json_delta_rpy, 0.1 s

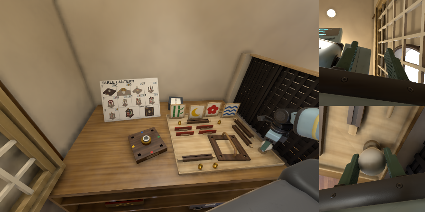R 323 -704 903, -1 0 -100, 31 -95 0, 45. L 120 264 1047, 48 5 87, 4 100 -8, 52. Base. Camera 106 -26 1453, 78 -25 -57, -30 -95 0

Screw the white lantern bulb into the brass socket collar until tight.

{"right": {"position": {"x": 0.1, "y": 0.0, "z": 4.4}, "grip": 0.32}}
